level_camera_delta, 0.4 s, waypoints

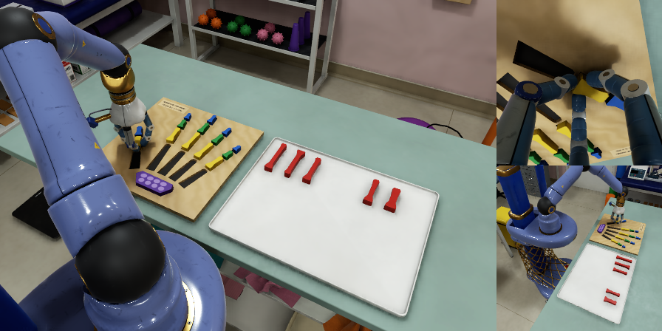R -302 712 795, 0 100 0, -8 0 100, 15, tips 0 -11 146, 16 9 147, -15 8 147. Base. Camera 741, 0 71 71, 100 1 0

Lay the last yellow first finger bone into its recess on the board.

R500501500500500500506t500496500i503502500m497502500 B500500500
